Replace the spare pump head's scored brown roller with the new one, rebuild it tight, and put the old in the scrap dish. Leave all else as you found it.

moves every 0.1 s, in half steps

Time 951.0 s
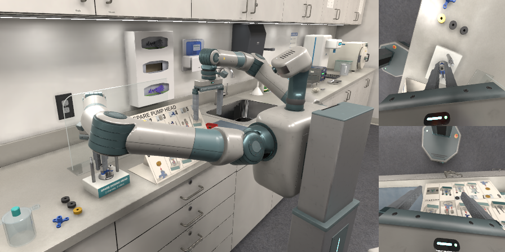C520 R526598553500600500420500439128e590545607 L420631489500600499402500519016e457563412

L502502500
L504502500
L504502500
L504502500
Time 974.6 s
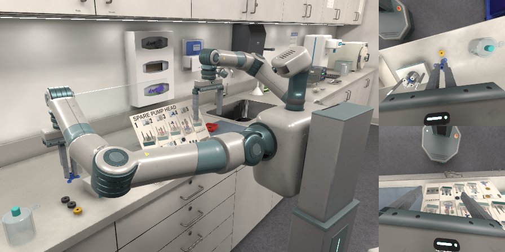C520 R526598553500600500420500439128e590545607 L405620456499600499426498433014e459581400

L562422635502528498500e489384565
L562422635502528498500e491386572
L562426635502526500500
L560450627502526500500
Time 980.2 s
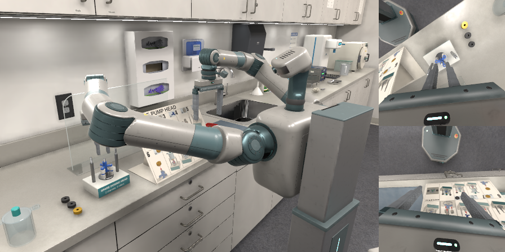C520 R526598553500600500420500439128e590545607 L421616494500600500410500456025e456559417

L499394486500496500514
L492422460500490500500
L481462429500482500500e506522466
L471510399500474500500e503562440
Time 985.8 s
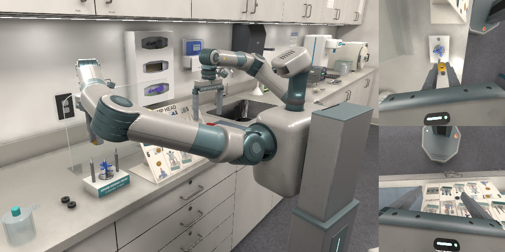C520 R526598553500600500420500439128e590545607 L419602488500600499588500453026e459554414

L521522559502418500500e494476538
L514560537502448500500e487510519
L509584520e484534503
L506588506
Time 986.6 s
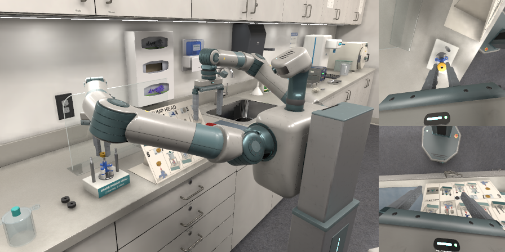C520 R526598553500600500420500439128e590545607 L421619494500600500598500481026e457556417

hold
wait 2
L504498500500496500500
L504498500500492500500
L504498500500488500500
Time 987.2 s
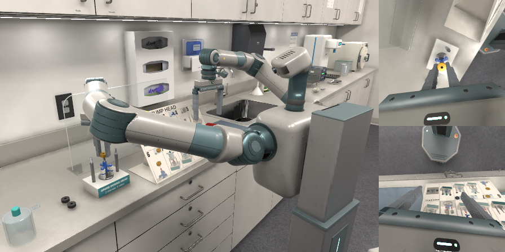C520 R526598553500600500420500439128e590545607 L421619494500600500598500482026e457556417

L504498500500488500500
L502498500500490500500
L502500500500492502500
L502502500
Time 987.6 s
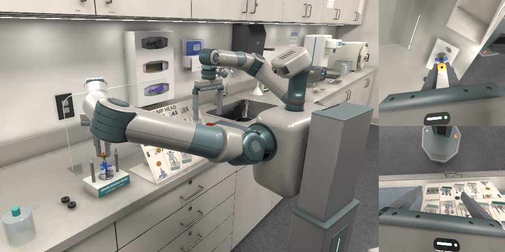C520 R526598553500600500420500439128e590545607 L421619494500600500599500489026e457556417

L504506500
L504508500
L504510500
L504512500
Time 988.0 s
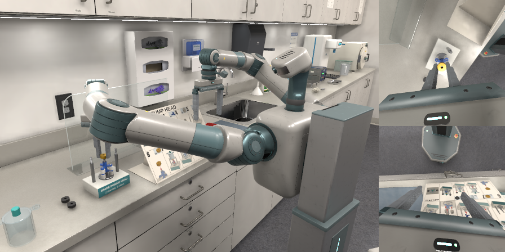C520 R526598553500600500420500439128e590545607 L421621495500600500599500490026e457557417

L504512498
L504512498
L502510498
L502506500
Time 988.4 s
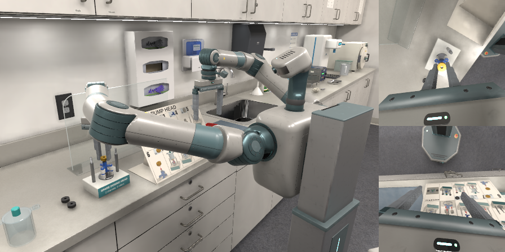C520 R526598553500600500420500439128e590545607 L421623495500600500599500490026e456558417

hold
hold
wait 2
L504500500500508500500
L504500500500546500500
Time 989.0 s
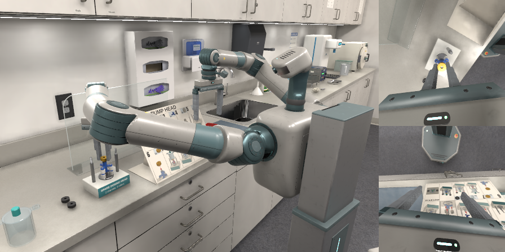C520 R526598553500600500420500439128e590545607 L421623495500600500599500490026e456558417

L504500500500592500500
L504500500500628500500e492518502
L504500500500646500500
L502500500500652500500
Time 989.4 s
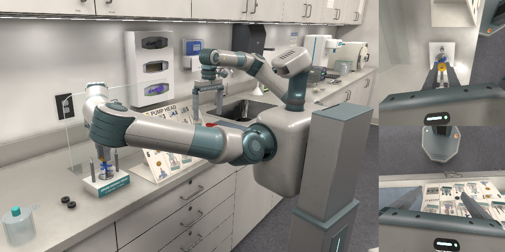C520 R526598553500600500420500439128e590545607 L421623495500600500585500447026e456560417

L502500500500654500500
L502500500500654500500
L502500500500654500500e492516504
L502500500500656500500
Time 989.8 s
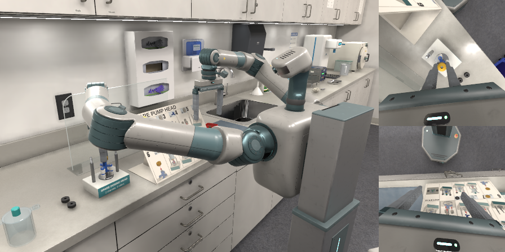C520 R526598553500600500420500439128e590545607 L421623494500600500508500400026e455561417

L502500500500656500500
L502500500500656500500
L502500500500656500500e494512506
L502500500500656500500
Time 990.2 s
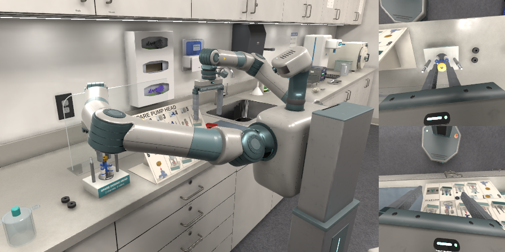C520 R526598553500600500420500439128e590545607 L421623494500600500432500427026e454563416

L502500500500656500500
L502500500500654500500
L504502502500654500500
L504502502500654500500e494512504
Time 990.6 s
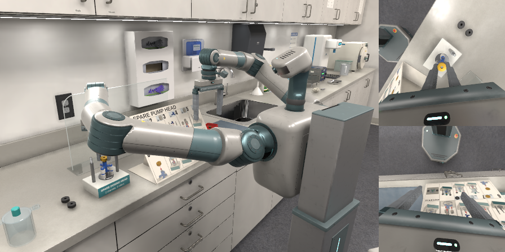C520 R526598553500600500420500439128e590545607 L421623494500600500400500501026e454565417

L504502502500656500500
L504502502500656500500
L504502500500656500500
L504502500500656500500
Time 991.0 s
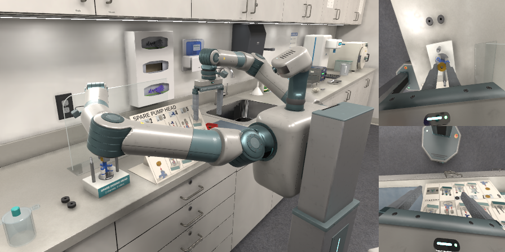C520 R526598552500600500420500439128e590545607 L421623494500600500434500575026e453566417

L504502500500656500500e496512502
L504502500500656500500
L504502500500656500500
L504502502500654498500
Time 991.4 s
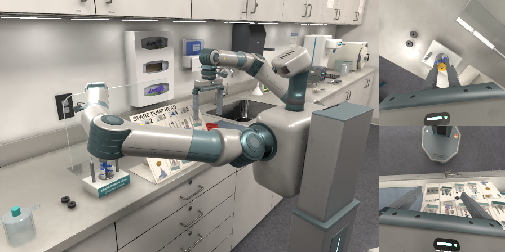C520 R526598553500600500420500439128e590545607 L421623494500600500511500599026e453567417

L504502500500648498500e496510504
L504502500500608498500
L504502500500564500500
hold
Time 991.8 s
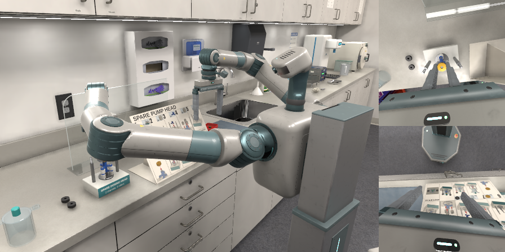C520 R526598553500600500420500439128e590545607 L421623494500600500569500573026e453569417

hold
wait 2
L502498500500500500500
hold
hold
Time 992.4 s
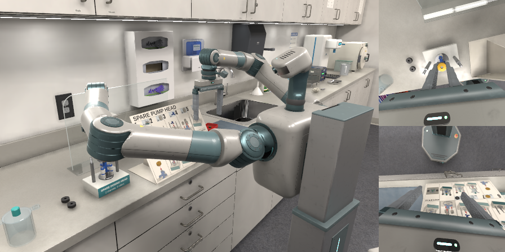C520 R526598553500600500420500439128e590545607 L421623494500600500571500570026e453569417

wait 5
L502498500500500500511
hold
hold
hold
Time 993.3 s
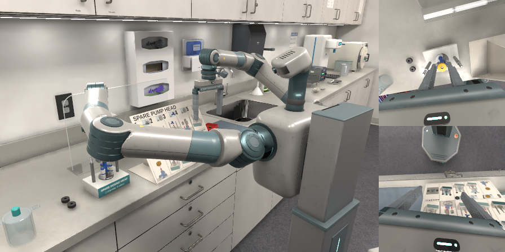C520 R526598553500600500420500439128e590545607 L421623495500600500571500570037e453569417

hold
L506498500500472500500
L506500500500428500500
L504500500500386500500
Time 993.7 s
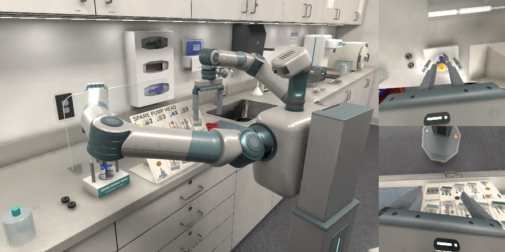C520 R526598553500600500420500439128e590545607 L421624495500600500562500578037e453568417

L504498500500360500500e500496502
L504498500500350500500
L504498500500348500500
L504498500500346500500
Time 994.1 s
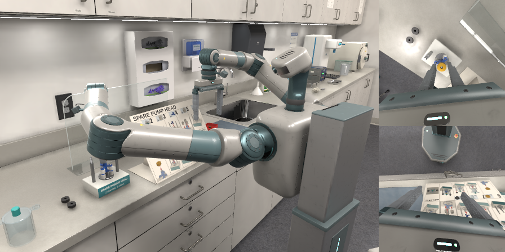C520 R526598553500600500420500439128e590545607 L421624495500600500480500598037e453568417

L504496500500346500500
L504496498498346500500e500494504
L502496498498346500500
L502496500498346500500
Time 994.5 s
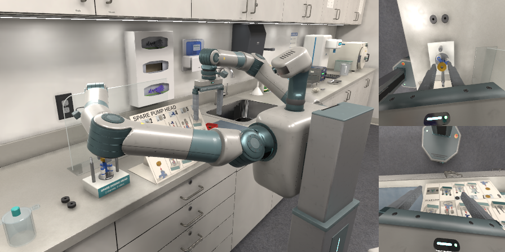C520 R526598553500600500420500439128e590545607 L422624495500600500420500560037e454566416

L502496500498346502500
L504496500500346502500e502488504
L504498498500346500500
L504498498500346500500e500494504
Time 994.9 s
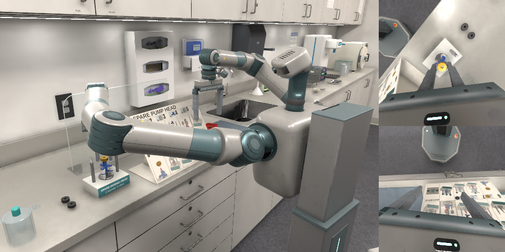C520 R526598553500600500420500439128e590545607 L421624495500600500402500481037e454565416

L502498498500346500500
L502498500500348500500
L504496500500348500500
L504496500500346500500e500492506
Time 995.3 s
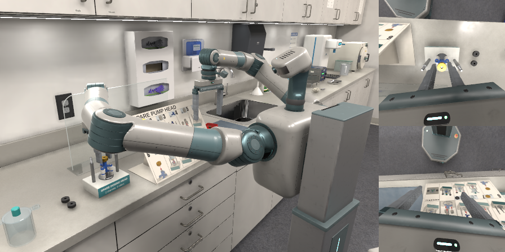C520 R526598553500600500420500439128e590545607 L421624495500600500457500410037e455563416

L504496500500346500500
L502496500500346500500
L502496500500346500500
L502496500500346500500
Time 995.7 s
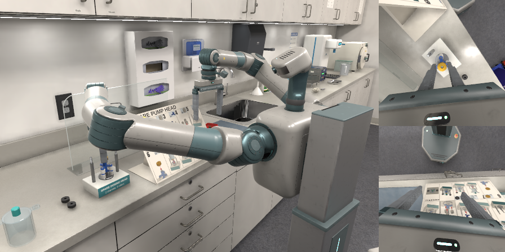C520 R526598553500600500420500439128e590545607 L421624495500600500538500408037e455561417

L504498500500346500500e502486506
L504498500500346500500
L504496498500348500500
L504498498500376500500
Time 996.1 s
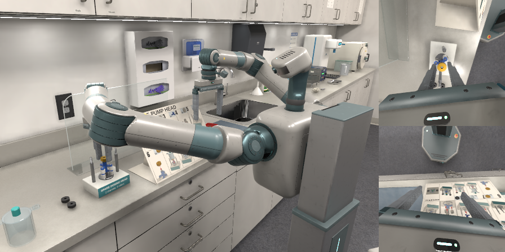C520 R526598553500600500420500439128e590545607 L421624495500600500594500466037e456559417

L502496500500420502500
hold
L504498500500486500485
hold
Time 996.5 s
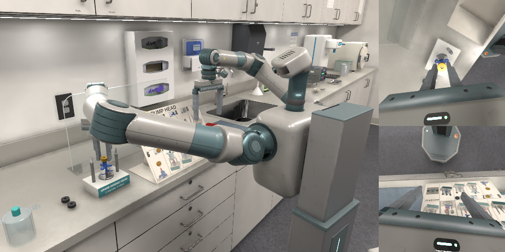C520 R526598553500600500420500439128e590545607 L421624495500600500599500490031e456557417

L504498498500500500500
L502498498500500500493
hold
L502498498500530500500e494508506
L502498498500574500500
L504498498500616500500
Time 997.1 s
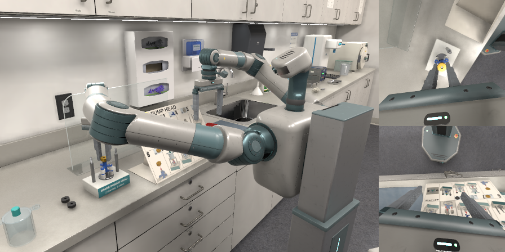C520 R526598553500600500420500439128e590545607 L421624495500600500597500478026e456558417

L502498500500640500500
L502498500500650500500e492516504
L502498500500652500500
L502498500500654500500
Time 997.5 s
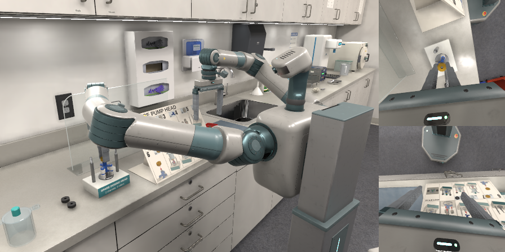C520 R526598553500600500420500439128e590545607 L422624495500600500563500422026e455561417

L502498500500654500500
L502498500500654500500e494514504
L502498500500654500500
L502498500500654500500
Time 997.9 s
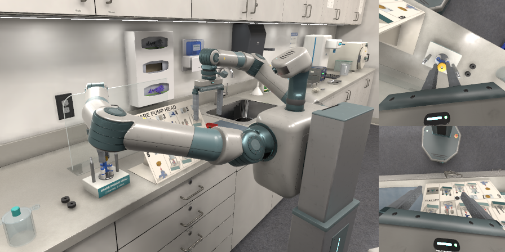C520 R526598552500600500420500439128e590545607 L422624494500600500485500401026e455563417

L502498500500654500500
L502498500500654500500
L502498500500654500500e494512504
L502498502500654500500
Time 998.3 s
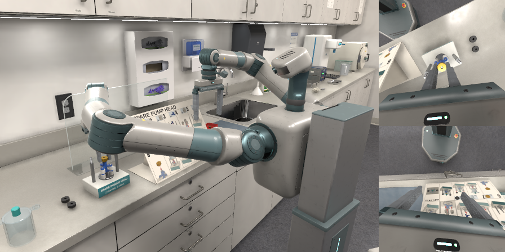C520 R526598553500600500420500439128e590545607 L421624494500600500417500445026e454564417

L502498502500654500500
L502498502500654500500
L504498502500654498500e496508504
L504498502500654498500
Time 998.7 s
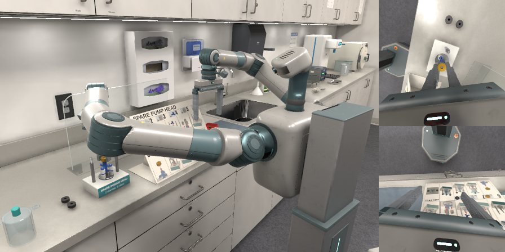C520 R526598552500600500420500439128e590545607 L421624494500600500406500535026e454565417

L504498502500654498500
L504498502500654498500
L504498502500654498500e496512502
L504498500500654498500
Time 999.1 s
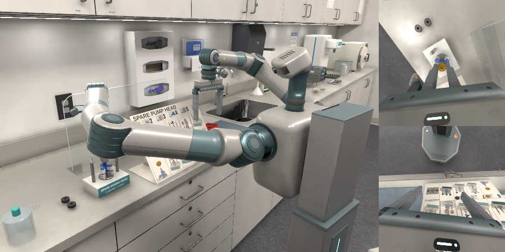C520 R526598553500600500420500439128e590545607 L421624494500600500462500593026e453567417

L504498500500654498500
L504498500500654498500
L504498500500654500500
L504498500500626500500
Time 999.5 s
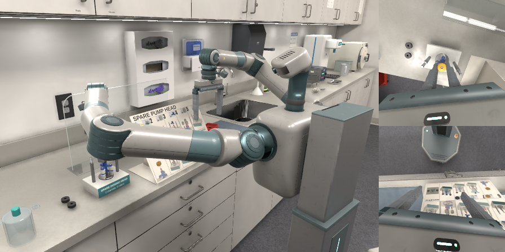C520 R526598553500600500420500439128e590545607 L421624494500600500543500590026e453568417

L504498500500580500500
hold
hold
hold
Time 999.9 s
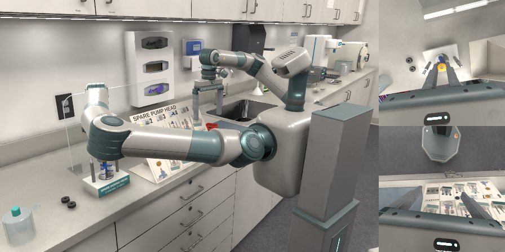C520 R526598553500600500420500439128e590545607 L421624495500600500571500570026e453568417

hold
L504498500500500500511
hold
hold
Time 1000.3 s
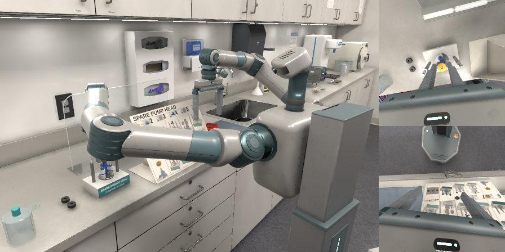C520 R526598553500600500420500439128e590545607 L421624495500600500572500570037e453568417

hold
hold
L504496500500472500500e496504506
L504496500500428500500
L504498500500384500500
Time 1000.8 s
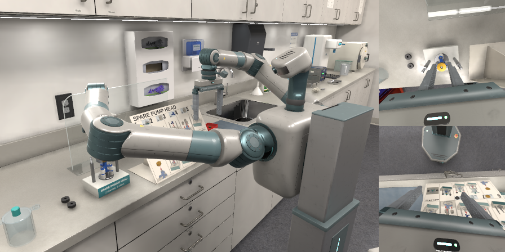C520 R526598553500600500420500439128e590545607 L421624495500600500563500578037e453568417

L502498498500360500500
L502496500500350500500e500494504
L504496500500348500500
L504496500500346500500
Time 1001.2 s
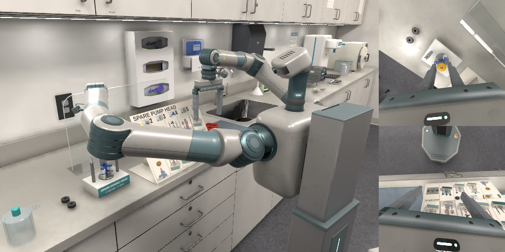C520 R526598553500600500420500439128e590545607 L421624495500600500480500598037e453568417

L504498500500346500500
L504498498498346500500e500492504
L504498498498346500500
L502496500498346500500
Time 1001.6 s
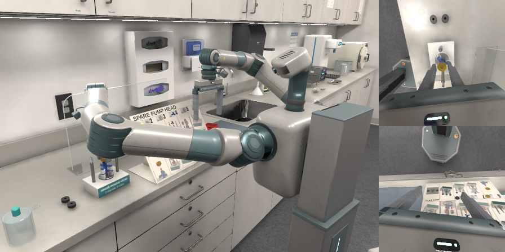C520 R526598553500600500420500439128e590545607 L422624494501600500414501551037e454566417

L502496500500346502500
L502496500500346502500e500494504
L504498498500348500500
L504498498500348500500
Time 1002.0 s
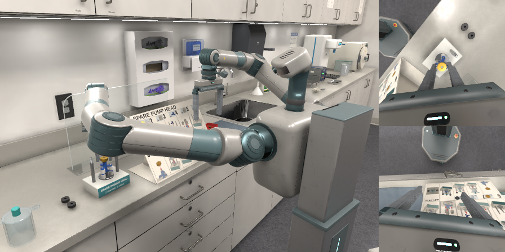C520 R526598553500600500420500439128e590545607 L421624494500600500404500471037e454565416

L502498500500346500500
L502498500500346500500
L504496500500346500500e500490506
L504496500500346500500
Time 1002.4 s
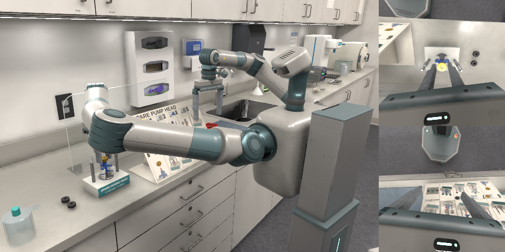C520 R526598553500600500420500439128e590545607 L421624495500600500457500410037e455563416

L504496500500346500500
L504498500500346500500
L504498500500346500500e502488506
L502496498500346500500
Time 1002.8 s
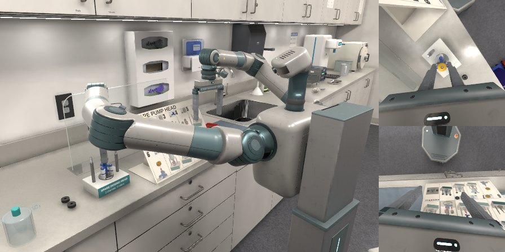C520 R526598553500600500420500439128e590545607 L421624495500600500538500408037e455561417

L502498498500346500500
L502496498500346500500e502486506
L504496500500348500500
L504496500500376500500
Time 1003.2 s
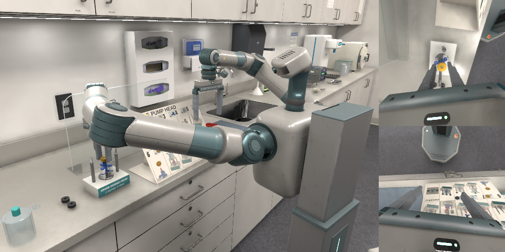C520 R526598553500600500420500439128e590545607 L421624494500600500590500456037e456559417

L504498500500420500500
hold
L502498500500486502485
hold
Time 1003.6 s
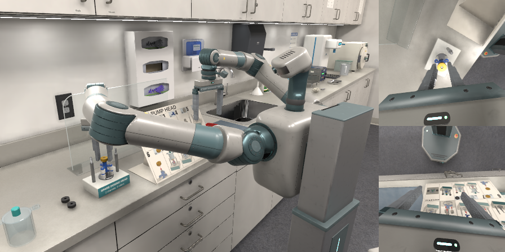C520 R526598553500600500420500439128e590545607 L421624495500600500600500490037e456558417

hold
hold
hold
hold
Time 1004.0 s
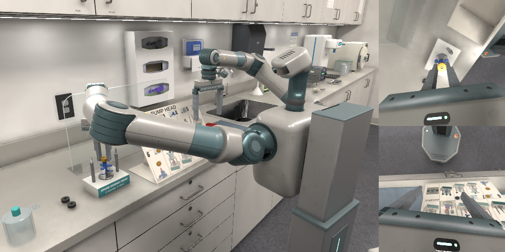C520 R526598553500600500420500439128e590545607 L421624495500600500600500490026e456558417

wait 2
L502498500500502500493
L504498500500530500504
L504498500500574500500
L504498500500616500500e494514502
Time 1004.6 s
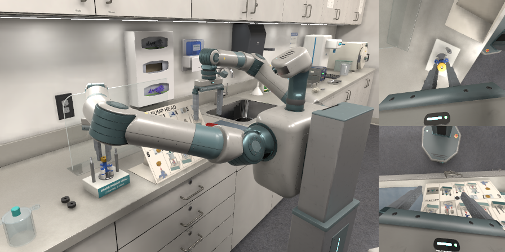C520 R526598553500600500420500439128e590545607 L421624495500600500597500478026e456558417

L504498500500640500500
L502498500500650500500
L502498500500652500500e492518504
L502498500500654500500
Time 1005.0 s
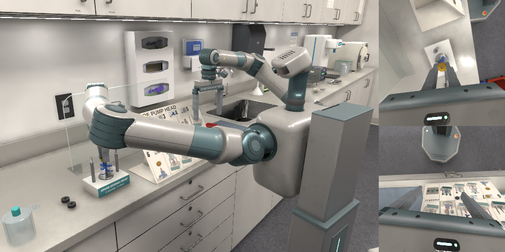C520 R526598553500600500420500439128e590545607 L421624495500600500554500416026e455561417

L502498500500654500500
L502498500500654500500
L502498500500654500500
L502498500500654500500e494512504
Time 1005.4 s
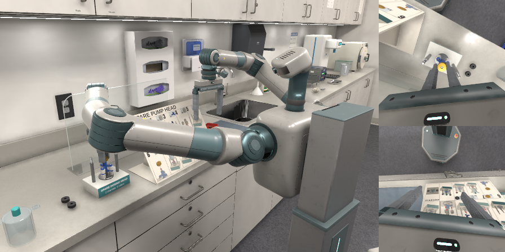C520 R526598553500600500420500439128e590545607 L421624494500600500474500403026e455563416

L502498500500654500500
L502498500500654500500
L502498500500654500500
L502498500500654500500e494510506
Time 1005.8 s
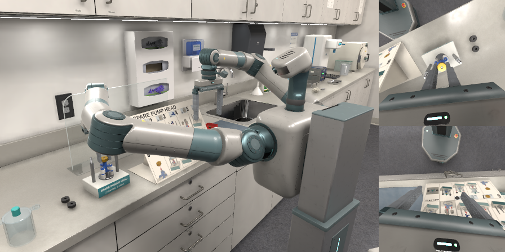C520 R526598553500600500420500439128e590545607 L421624494500600500411500454026e454564416

L504498500500654500500
L504498500500652500500
L504498500500654500500
L504498502500654500500e494510506
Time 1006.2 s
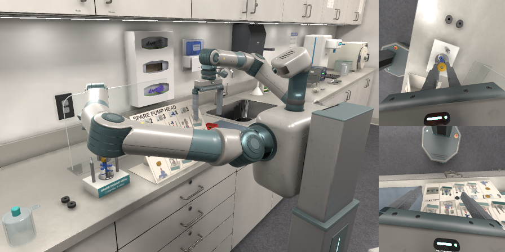C520 R526598553500600500420500439128e590545607 L421624494500600500406500535026e454566416

L504498502500654500500
L504498500500654500500
L504498500500654500500
L504498500500654500500
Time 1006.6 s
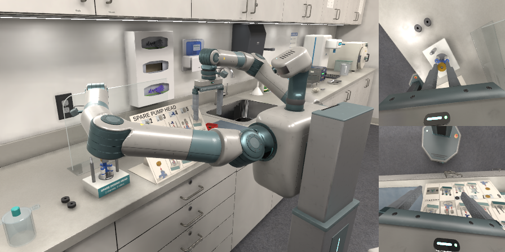C520 R526598553500600500420500439128e590545607 L421624494500600500463500593026e453567416

L504498500500654500500e496506506
L504498500500654500500
L504498500500654500500
L504498500500624500500
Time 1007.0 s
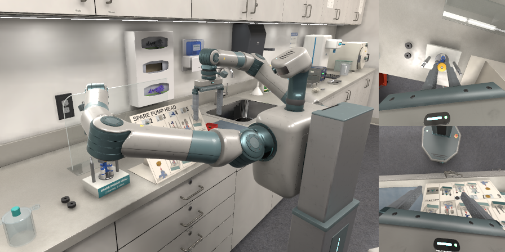C520 R526598553500600500420500439128e590545607 L421624494500600500543500590026e453568416

L504498500500580500500
hold
hold
hold
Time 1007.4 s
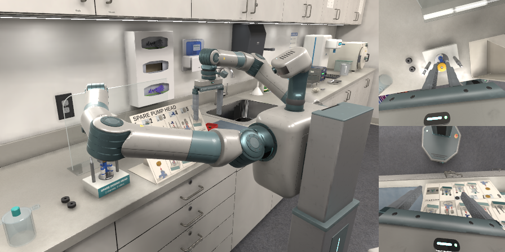C520 R526598553500600500420500439128e590545607 L421624494500600500571500570026e453568416

hold
L504498500500500500511
Le496506506
hold
